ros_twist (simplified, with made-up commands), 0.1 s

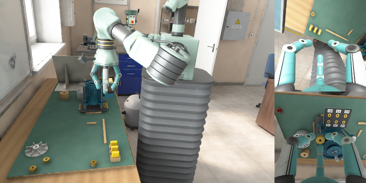R 465 -74 201, 0 0 -100, 21 98 0, 30, tips 0 -23 147, 20 12 146, -20 11 147. L 328 410 316, 0 0 -100, 94 -33 0, 47, tips 0 31 147, 27 -16 146, -27 -16 147. Base. Camera 177 1104 576, 4 -93 -36, -100 -7 6

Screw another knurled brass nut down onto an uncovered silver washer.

right_twist: {linear: {x: -0.032, y: -0.078, z: 0.117}, angular: {x: -0.01, y: 0.02, z: 0.09}}
right_gripper: {position: 0.031}
right_thumb: {thumb_x: 0.000, thumb_y: 0.000, thumb_z: 0.000}
right_index: {index_x: 0.000, index_y: 0.000, index_z: 0.000}
right_middle: {middle_x: 0.000, middle_y: 0.000, middle_z: 0.000}
left_twist: {linear: {x: 0.024, y: 0.056, z: -0.160}, angular: {x: 0.00, y: 0.00, z: 0.50}}
left_gripper: {position: 0.038}
left_thumb: {thumb_x: 0.000, thumb_y: -0.010, thumb_z: 0.000}
left_index: {index_x: 0.000, index_y: 0.000, index_z: 0.000}
left_middle: {middle_x: 0.000, middle_y: 0.000, middle_z: 0.000}
cmd_vel: {linear: {x: 0.000, y: 0.000}, angular: {z: 0.00}}
